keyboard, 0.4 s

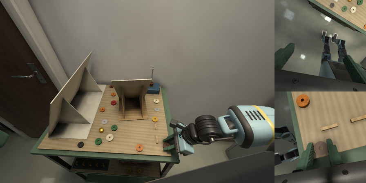R 133 532 212, -53 85 7, 12 -1 99, 29. L -276 172 66, 0 100 0, 98 0 20, 110. Base. Head -12 43. Camera 561, 0 68 73, 100 0 0

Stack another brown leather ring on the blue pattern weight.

R> a3 r30 w28 e3 x5
